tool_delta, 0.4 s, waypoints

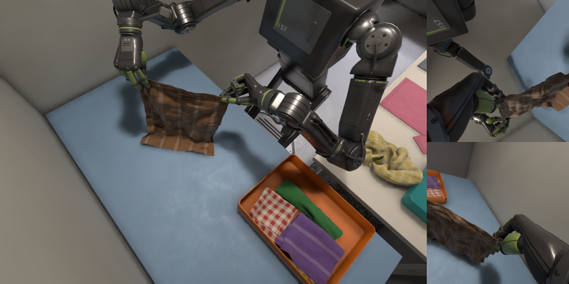R -181 559 488, 14 97 -19, -14 -17 -98, 0, tips 14 43 125, 25 48 125, 6 51 126, -10 43 56, -22 42 51. L 65 566 452, -90 42 9, -15 -13 -98, 0, tips 15 -42 125, 25 -50 126, 7 -47 125, -10 -43 56, -22 -42 51. Base. Camera 830, 5 88 46, 100 -5 0

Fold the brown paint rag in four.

R497469517498500500500t505527487i494487494m499485492r500500500l501499501 L517469508501500498500t502472487i495513494m498512493r500500500l501500500 B500500500
